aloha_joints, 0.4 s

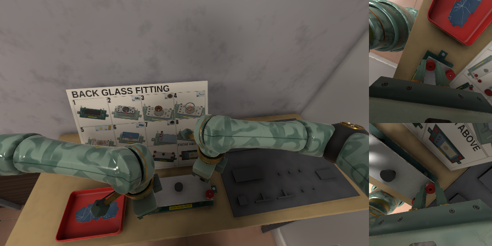R joints 66 33 -80 123 105 -120 -106, 353 -101 65, -1 0 -100, 80 -60 -1, 22. L joints 79 28 -98 131 101 -107 66, 294 76 66, -1 0 -100, 96 29 -1, 22. Torso joints 314. Base. Head -7 49. Camera 153 -9 547, 66 -8 -75, -12 -99 0
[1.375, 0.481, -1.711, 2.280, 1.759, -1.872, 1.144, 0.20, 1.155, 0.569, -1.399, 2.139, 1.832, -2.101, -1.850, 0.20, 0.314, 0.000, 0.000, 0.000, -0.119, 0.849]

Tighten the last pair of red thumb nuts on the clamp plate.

[1.308, 0.485, -1.651, 2.273, 1.772, -1.946, 0.199, 0.00, 1.219, 0.574, -1.474, 2.132, 1.810, -2.018, -0.919, 0.00, 0.315, 0.000, 0.000, 0.000, -0.119, 0.849]
